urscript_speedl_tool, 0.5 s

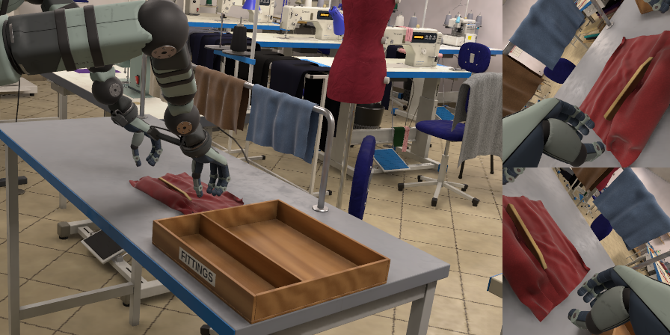R -54 473 1322, -1 100 0, 66 0 75, 21, tips 12 23 104, 18 56 105, 3 56 105, -11 56 102. L -213 479 1507, 0 100 -1, -85 -1 -52, 21, tips 12 -22 105, 18 -56 105, 3 -56 105, -10 -56 102. Base. Camera 1354, 3 30 95, 100 -9 0

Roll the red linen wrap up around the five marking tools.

speedl(in_tool([0.048, 0.015, 0.020, -0.09, -0.01, 0.15]), a=5) # right
rq_move(189) # right
set_thumb([0.000, 0.000, 0.000]) # right
set_index([0.000, 0.002, 0.000]) # right
set_middle([0.000, 0.000, 0.000]) # right
set_ring([0.000, 0.002, 0.000]) # right
speedl(in_tool([0.001, 0.002, 0.014, 0.00, 0.00, -0.01]), a=5) # left
rq_move(188) # left
set_thumb([0.000, 0.000, 0.000]) # left
set_index([0.000, -0.002, 0.000]) # left
set_middle([0.000, 0.000, 0.000]) # left
set_ring([0.000, -0.002, 0.000]) # left
set_base([0.000, 0.000, 0.000])
